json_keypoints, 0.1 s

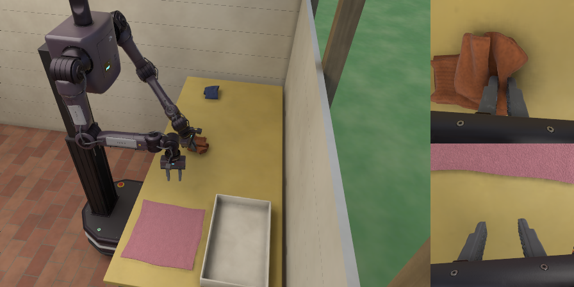R 460 -238 119, 2 -10 -100, -99 -15 -1, 42. L 490 73 28, 32 20 -92, -12 -96 -25, 11. Base. Camera 780 -1223 1280, -10 73 -68, 99 16 3
{"right": {"points": [458.1, -226.8, 238.0, 490.9, -233.7, 118.8, 430.0, -243.0, 118.4]}, "left": {"points": [451.6, 49.0, 139.3, 488.4, 58.5, 24.4, 492.0, 88.2, 32.2]}, "base": [0.0, 0.0, 0.000]}

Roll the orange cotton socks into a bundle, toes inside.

{"right": {"points": [458.2, -226.9, 238.0, 491.0, -233.8, 118.7, 430.1, -243.1, 118.4]}, "left": {"points": [451.5, 53.4, 144.7, 488.7, 64.8, 30.5, 491.7, 88.9, 36.6]}, "base": [0.0, 0.1, 0.000]}
